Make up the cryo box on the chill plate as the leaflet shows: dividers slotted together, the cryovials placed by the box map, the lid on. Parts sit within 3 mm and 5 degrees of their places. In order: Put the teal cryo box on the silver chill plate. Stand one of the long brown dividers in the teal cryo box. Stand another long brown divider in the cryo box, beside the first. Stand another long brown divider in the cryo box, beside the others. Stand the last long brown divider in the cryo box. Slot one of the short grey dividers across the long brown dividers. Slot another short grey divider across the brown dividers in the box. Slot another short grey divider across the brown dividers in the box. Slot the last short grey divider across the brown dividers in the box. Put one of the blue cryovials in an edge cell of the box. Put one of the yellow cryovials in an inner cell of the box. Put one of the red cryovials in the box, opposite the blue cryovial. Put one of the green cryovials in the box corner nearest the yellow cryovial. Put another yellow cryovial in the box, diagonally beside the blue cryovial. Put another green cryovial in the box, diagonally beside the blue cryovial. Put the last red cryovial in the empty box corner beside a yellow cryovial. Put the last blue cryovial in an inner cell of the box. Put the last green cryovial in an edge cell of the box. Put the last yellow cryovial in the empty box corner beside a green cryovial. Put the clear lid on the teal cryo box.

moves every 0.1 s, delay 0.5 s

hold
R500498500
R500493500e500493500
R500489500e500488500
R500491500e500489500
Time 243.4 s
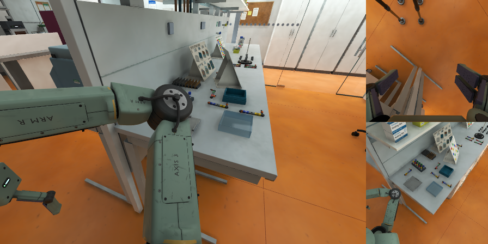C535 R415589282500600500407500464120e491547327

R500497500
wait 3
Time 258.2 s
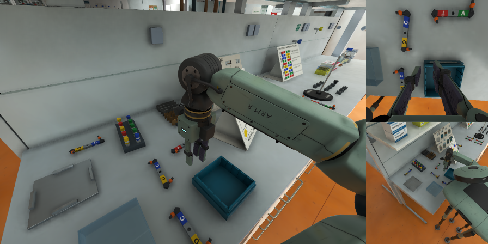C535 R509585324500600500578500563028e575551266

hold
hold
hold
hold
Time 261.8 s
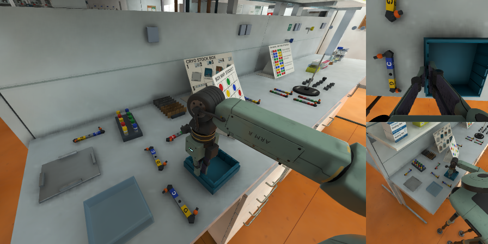C535 R514603325500600500577500563006e578556263

R500465500
R499473500
R499485500
hold
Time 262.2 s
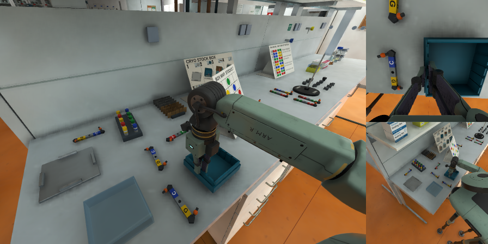C535 R514597325499600500577501563006e576553263

hold
hold
R500500500501500499500
hold
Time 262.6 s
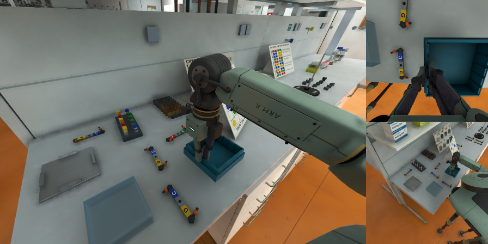C535 R514583325500600500577500563006e574548263

Re502507505
Re503514510
hold
hold
hold
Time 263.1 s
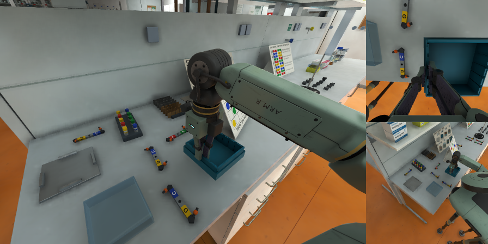C535 R514583325500600500577500563006e574547263

hold
hold
B507500500
B521499501
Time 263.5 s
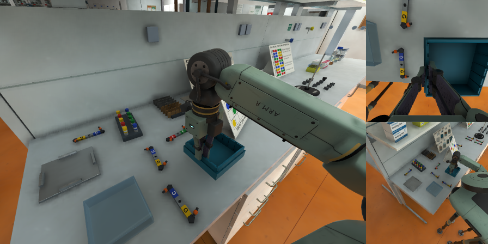C535 R514583325500600500577500563006e575551266

B535498502
B542497503
B538498503
B524499502
R501498498
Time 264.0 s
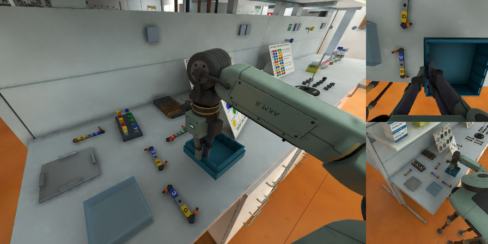C535 R513583326500600501577499563006e574551268

hold
hold
hold
hold
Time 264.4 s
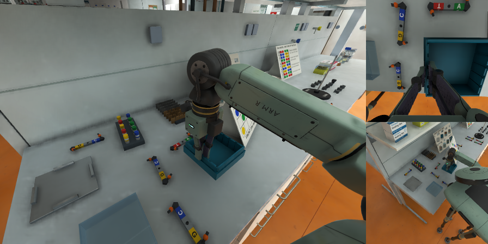C535 R514583325500600500577500563006e575551266

hold
R500499500
hold
hold
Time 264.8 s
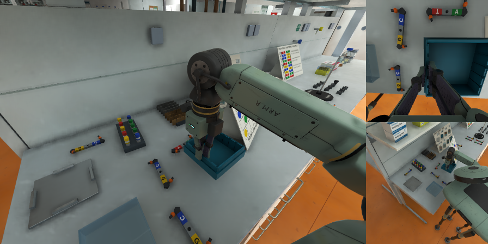C535 R514583325500600501577500563006e575551266

hold
R491499500500492500500
R482499500500484500500
R478500500500482499500
R479500500500482500500
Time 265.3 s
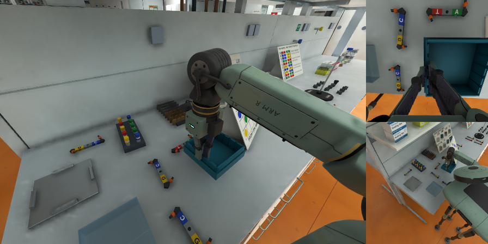C535 R514583325500600500577500563006e575551266

R479499500500481500500
R478500500500481500500
R478500500500481500500e491490512
R479500500500482500500e490486508
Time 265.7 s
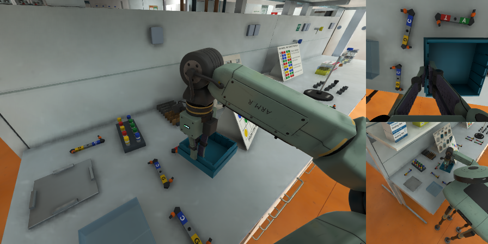C535 R508583325501600500565500576006e573551272

R479499500501482500500e490493513
R478499501501481501500e490501519
R478499501500481500500e490502521
R479499500500481500500e489502521
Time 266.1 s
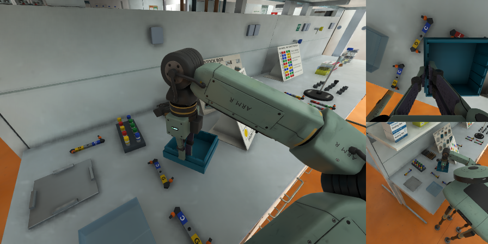C535 R498583326500600500540500592006e570551279

R479500500500481500500e488502520
R479500500500482500500
R478500500501482500500
R479499500501482501500
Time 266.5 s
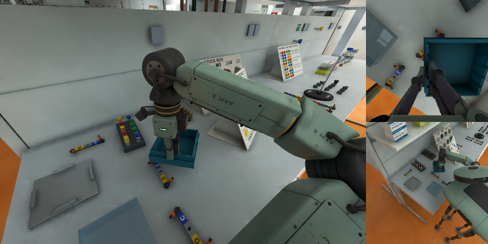C535 R489583326500600500514500599006e565549287

R479499500500481501500
R479499501500481500500
R478500501501481500500
R479500500501482500500
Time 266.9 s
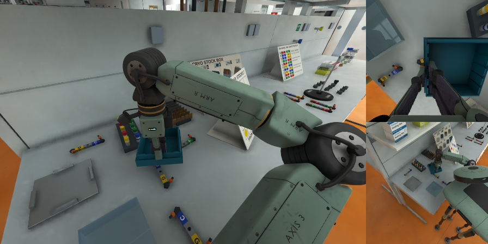C535 R480583326501600500485500599006e560550296

R479500500500481500500
R479500500500482501500e483501515
R478499500501482501500e485491508
R478499500501481501500e483487506
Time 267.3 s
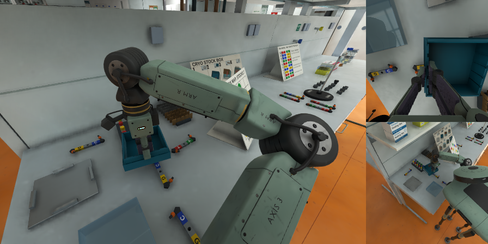C535 R471583326500600500458500591006e553551304

R479499500500482500500e483494509
R479500500500482500500
R479500500501481501500
R479499500501481501500
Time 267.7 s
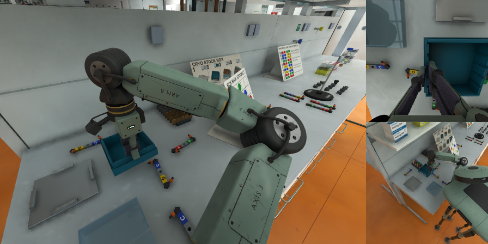C535 R461583326500600500434500575006e545551311

R478499500500481500500
R478500500500481500500
R479500500501482501500
R479499501501482501500
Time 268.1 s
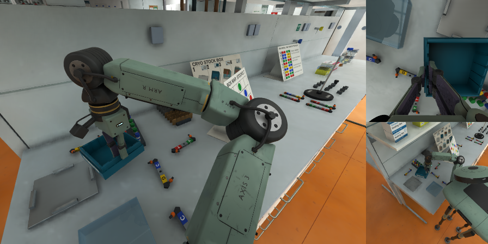C535 R452583326500600500416500554006e537550316

R478499500500481501500e480497507
R478500500500481500500e483489502
R478500500501481500500e482490502
R479501500501481501500e481500506
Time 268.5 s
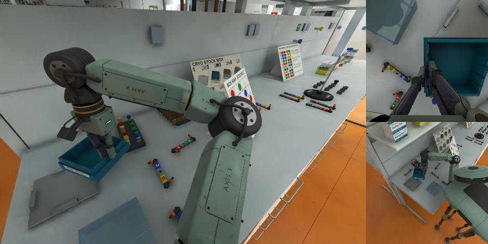C535 R443583326500600500404500529006e528552321

R479502500500481501500e480506508
R479503500500482501500e479507508
R479505500500481501500e479508508
R480507500500481501500e481508507
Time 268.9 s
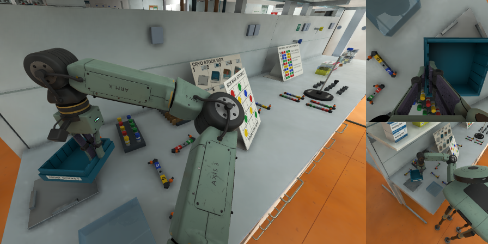C535 R433583327501600500400501501006e519549324

R482511500500481500500e483509506
R485514500500482500500e488504503
R490516500500484501500e496498500
R495516500500486501500e501501500
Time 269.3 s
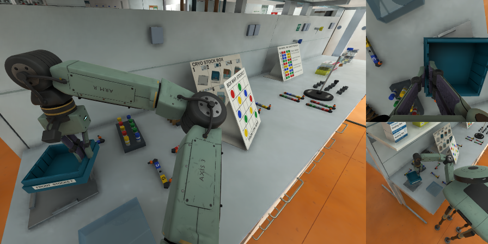C535 R424585327500600500404500473006e510552327

R498513500500492501500e502504501
R499507500500497501500
R500502500
hold
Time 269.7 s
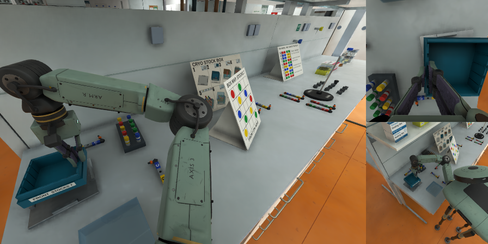C535 R418591327501600500414501448006e505554329

hold
hold
R500500500
R501502500499500501500
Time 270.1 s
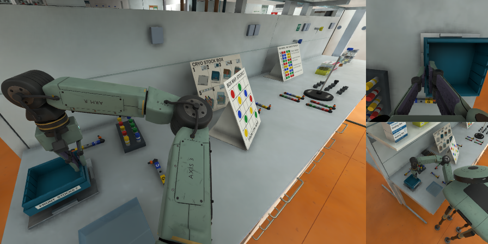C535 R417595327500600500419500442006e505555329

R501504499498500501500
R501505499498500501500
R500505499
R500505500499501501500
R500505500
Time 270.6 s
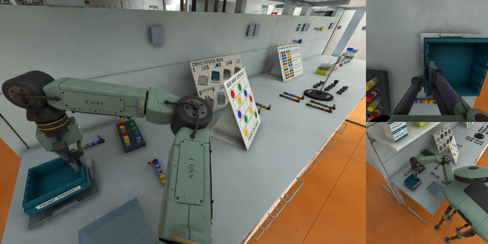C535 R417595327500600500419500442006e505555329

R500505500
R500504500
R500504500
R500504500
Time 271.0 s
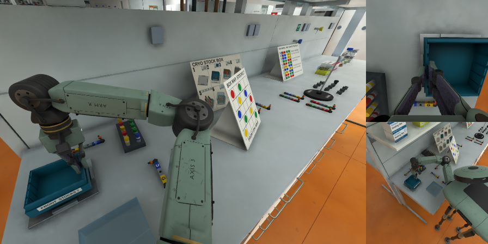C535 R417597326499600498418498442006e506557330

R500505500
R500504500
R500499500
hold
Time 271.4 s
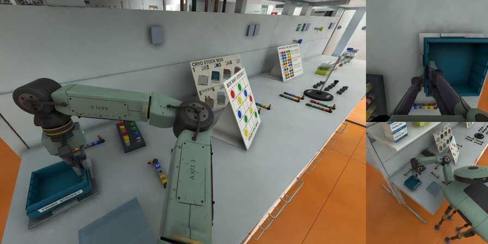C535 R417600326499600498418498442006e506558330

hold
hold
hold
hold
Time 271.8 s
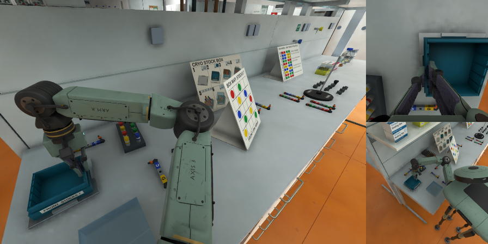C535 R417601326498600498418498442006e507559330

R500500500500500500514
hold
hold
hold
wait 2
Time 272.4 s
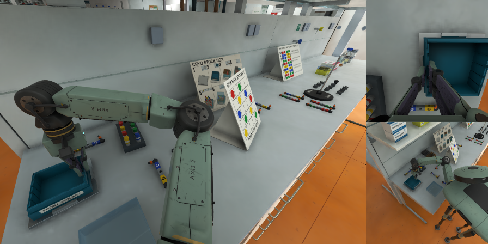C535 R417601326499600498418498442006e506559330

R501498500500500500496
R502486502501501500500
R505475505502503499500
R514474515502508499500
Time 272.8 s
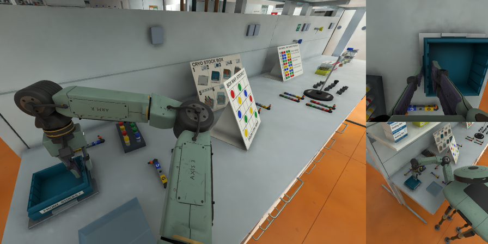C535 R417601326499600498418498442020e507559330

R524481525501515499500
R531489532500518499500
R534495534500519500500
R533499534500518500500
R533500534500518500500
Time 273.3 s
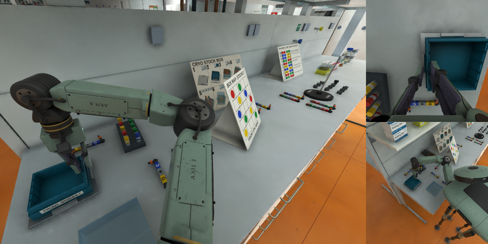C535 R419594328499600500416499445016e508554328

R534500534500518500500
R533500533500518500500
R533500535500518499500
R533500535500518499500
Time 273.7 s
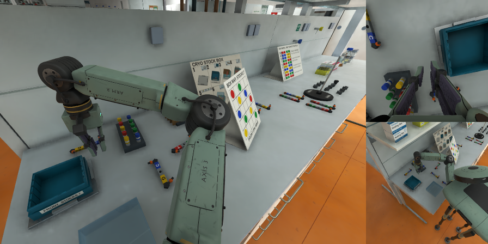C535 R432589341499600500405499469016e519553325

R533500534501518500500
R532500533501518500500
R533500534500519500500
R532500534500518499500
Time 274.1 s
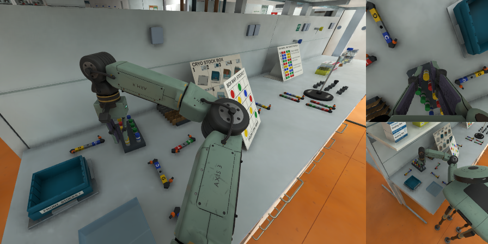C535 R447589356499600500400499496016e528554323

R533500534501518499500
R533500534501518500500
R534500534501518500500
R533500534501518499500
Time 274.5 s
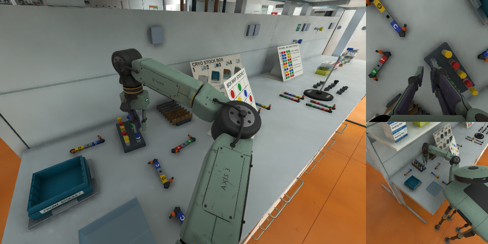C535 R461589371499600500403499523016e532555321

R532500534500518499500
R532500534500518500500
R533502535501518500500
R532503533501518499500
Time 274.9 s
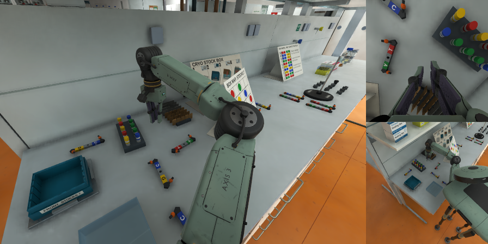C535 R476589386499600500412499548016e532555321

R525506527501515499500
R517509519501510499500
R509509511
R501506504501501500500
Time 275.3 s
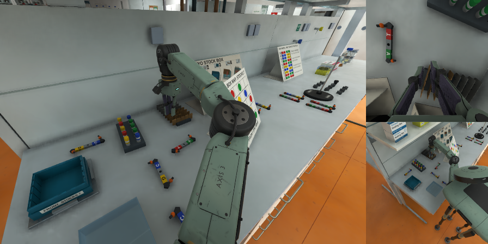C535 R490589400499600499429500570016e527555323

R499502501
hold
hold
R499510499
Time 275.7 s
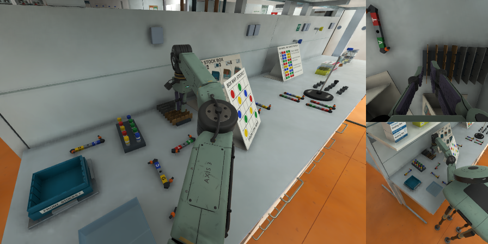C535 R500592410500600499444501583016e520557326

R499519498
R500522499500500499500
R501519499
R500515500
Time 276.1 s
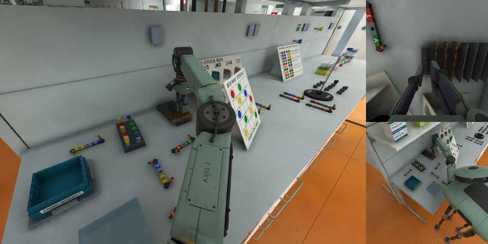C535 R500593411499600500444500583016e520557326

R500513500
R500507500
hold
hold
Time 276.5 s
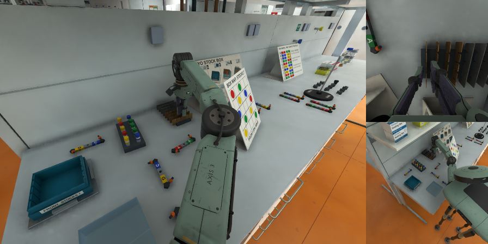C535 R500601410501600500444500583016e525561326

R500500500500500500484
hold
R500500500
hold
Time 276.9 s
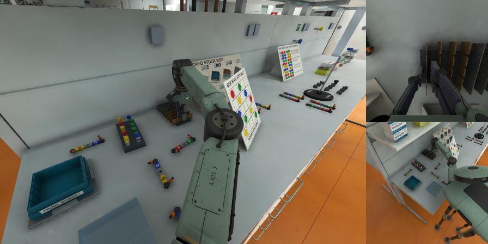C535 R500605410501600500444500583016e526562326

hold
hold
hold
hold
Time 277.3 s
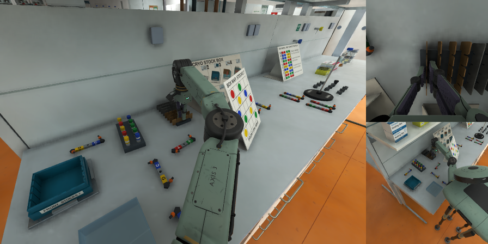C535 R500605410501600500444500583002e526562326

hold
hold
R505500492
R510500484
